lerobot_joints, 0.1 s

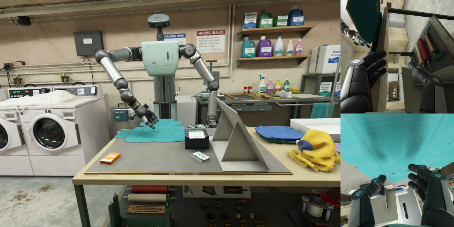R joints 86 25 -127 79 -20 28 -21, 547 -24 904, -11 61 -78, -99 1 15, 50, tips 0 -35 145, 23 33 146, 0 33 146, -23 33 146. L joints 4 40 -81 50 49 58 58, 338 216 750, 52 -85 -10, -5 8 -100, 50, tips 0 35 145, 23 -33 146, 0 -33 146, -23 -33 146. Torso joints 860. Base. Camera 1567 146 1222, -97 -6 -24, -5 100 -4
{"right_j1.pos": 85.6, "right_j2.pos": 24.9, "right_j3.pos": -127.4, "right_j4.pos": 79.4, "right_j5.pos": -19.9, "right_j6.pos": 27.6, "right_j7.pos": -21.3, "right_grip.pos": 40, "right_thumb_x.pos": 0.0, "right_thumb_y.pos": -35.2, "right_thumb_z.pos": 145.1, "right_index_x.pos": 23.0, "right_index_y.pos": 32.9, "right_index_z.pos": 146.4, "right_middle_x.pos": 0.0, "right_middle_y.pos": 32.9, "right_middle_z.pos": 146.4, "right_ring_x.pos": -23.0, "right_ring_y.pos": 32.9, "right_ring_z.pos": 146.4, "left_j1.pos": 4.3, "left_j2.pos": 39.9, "left_j3.pos": -81.4, "left_j4.pos": 50.5, "left_j5.pos": 49.1, "left_j6.pos": 58.5, "left_j7.pos": 57.7, "left_grip.pos": 39, "left_thumb_x.pos": 0.0, "left_thumb_y.pos": 34.6, "left_thumb_z.pos": 144.6, "left_index_x.pos": 23.0, "left_index_y.pos": -32.8, "left_index_z.pos": 146.2, "left_middle_x.pos": 0.0, "left_middle_y.pos": -32.8, "left_middle_z.pos": 146.3, "left_ring_x.pos": -23.0, "left_ring_y.pos": -32.7, "left_ring_z.pos": 146.3, "t1.pos": 859.7, "forward.pos": 0.0, "left.pos": 0.0, "turn_left.pos": 0.0}

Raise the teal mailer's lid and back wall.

{"right_j1.pos": 83.4, "right_j2.pos": 23.9, "right_j3.pos": -127.4, "right_j4.pos": 76.6, "right_j5.pos": -18.8, "right_j6.pos": 28.4, "right_j7.pos": -22.3, "right_grip.pos": 40, "right_thumb_x.pos": 0.0, "right_thumb_y.pos": -34.6, "right_thumb_z.pos": 144.8, "right_index_x.pos": 23.0, "right_index_y.pos": 33.1, "right_index_z.pos": 146.7, "right_middle_x.pos": 0.0, "right_middle_y.pos": 33.1, "right_middle_z.pos": 146.7, "right_ring_x.pos": -23.0, "right_ring_y.pos": 33.1, "right_ring_z.pos": 146.7, "left_j1.pos": 5.6, "left_j2.pos": 39.8, "left_j3.pos": -84.5, "left_j4.pos": 53.8, "left_j5.pos": 48.5, "left_j6.pos": 54.6, "left_j7.pos": 55.5, "left_grip.pos": 39, "left_thumb_x.pos": 0.0, "left_thumb_y.pos": 34.8, "left_thumb_z.pos": 144.6, "left_index_x.pos": 23.0, "left_index_y.pos": -32.6, "left_index_z.pos": 145.9, "left_middle_x.pos": 0.0, "left_middle_y.pos": -32.6, "left_middle_z.pos": 145.9, "left_ring_x.pos": -23.0, "left_ring_y.pos": -32.6, "left_ring_z.pos": 145.9, "t1.pos": 859.5, "forward.pos": -0.1, "left.pos": 0.0, "turn_left.pos": 0.0}
